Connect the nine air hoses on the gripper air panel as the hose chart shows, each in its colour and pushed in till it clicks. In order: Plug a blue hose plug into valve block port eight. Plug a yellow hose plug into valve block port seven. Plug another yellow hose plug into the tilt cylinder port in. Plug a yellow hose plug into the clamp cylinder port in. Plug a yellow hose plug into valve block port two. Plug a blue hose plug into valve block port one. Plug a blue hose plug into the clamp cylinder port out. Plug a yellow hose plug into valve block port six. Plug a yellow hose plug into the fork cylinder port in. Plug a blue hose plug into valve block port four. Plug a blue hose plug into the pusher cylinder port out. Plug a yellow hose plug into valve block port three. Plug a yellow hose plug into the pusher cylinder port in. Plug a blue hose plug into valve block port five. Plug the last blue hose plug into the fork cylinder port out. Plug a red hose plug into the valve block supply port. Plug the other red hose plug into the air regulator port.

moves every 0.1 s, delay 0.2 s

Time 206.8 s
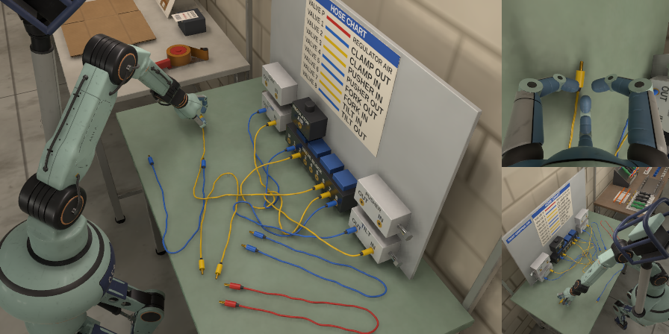C544 R454766600536580547593470479022t500481633i516509632m484510632e412655512

R501494498502483500500
R501495498502480500500
R502497498502475500500
R502499498501471500500
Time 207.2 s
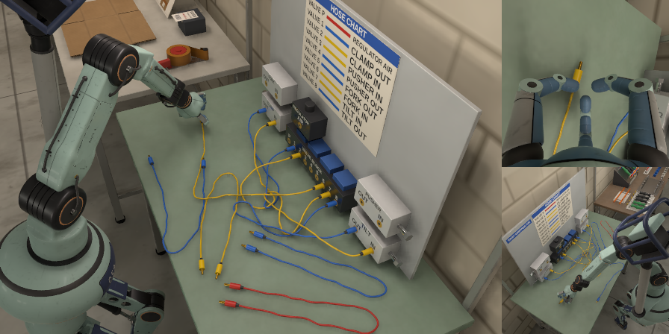C544 R454763600528579555595469494022t500481633i516509632m484510632e414652508

R502501498498472500500
R501504499497475500500
R501507501497481500500
R501509502497487500500
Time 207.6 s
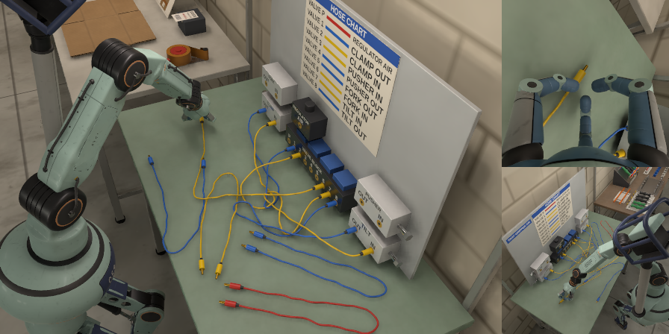C544 R454762599503579562588469535022t500481633i516509632m484510632e420654505

R500509502498493500500
R500507502
R500504501
hold
